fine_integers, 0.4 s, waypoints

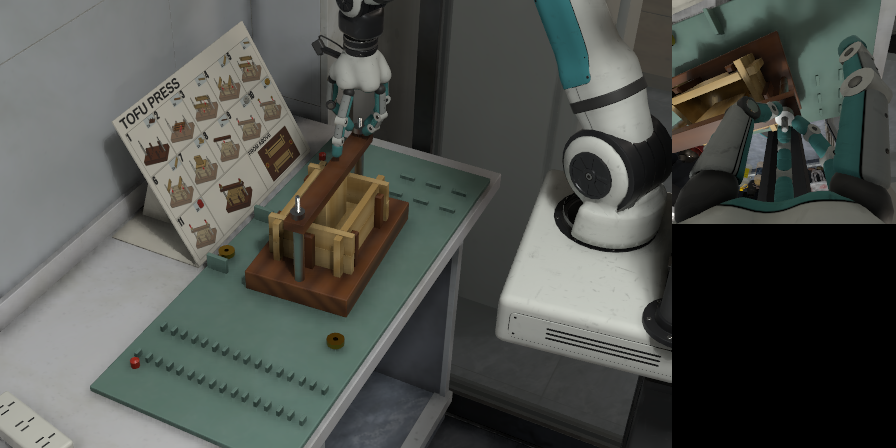R 522 -251 975, 0 -1 -100, -97 -23 0, 19, tips 0 -17 147, 90 -29 145, 11 15 147, -10 14 147, -89 -29 145. Base. Camera 10 1234 1960, 28 -74 -61, -94 -35 0
52169,-25065,97478,24630,-19432,64,1877,0,-1663,14678,8968,-2942,14498,1065,1467,14662,-984,1433,14700,-8902,-2852,14472,0,0,0

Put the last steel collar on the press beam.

52154,-25068,96447,24633,-19431,79,469,0,-684,14185,8928,-2941,14515,498,695,14235,-338,702,14210,-8914,-2845,14464,-8,-20,0
